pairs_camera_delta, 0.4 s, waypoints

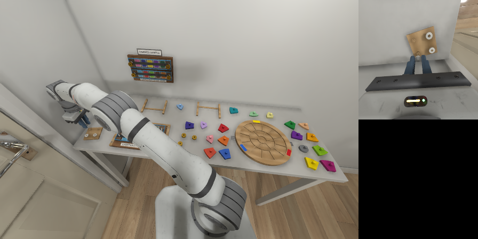R -502 26 723, -6 65 76, -13 75 -65, 17. Base. Camera 1444, 0 -66 -75

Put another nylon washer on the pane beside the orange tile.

position x=+85 y=-6 z=-34 grip=-5 | base forward=+0 left=+0 turn_left=+0.0
